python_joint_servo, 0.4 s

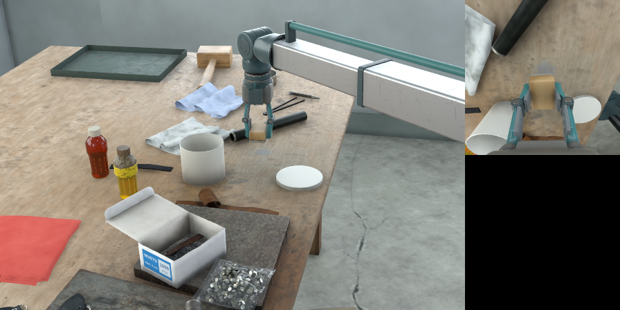R joints 41 88 257 260 0 -88 46, 791 -636 67, 0 0 -100, -100 -7 0, 39. Torso joints 590. Camera 419 858 780, 25 -86 -45, -96 -26 -4
arm.servo_j([0.709, 1.535, 0.257, 0.260, 0.001, -1.531, 0.795])
arm.gripper.move(0.039)
torso.move(0.590)

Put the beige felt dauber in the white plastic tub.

arm.servo_j([0.661, 1.599, 0.258, 0.261, 0.000, -1.599, 0.566])
arm.gripper.move(0.029)
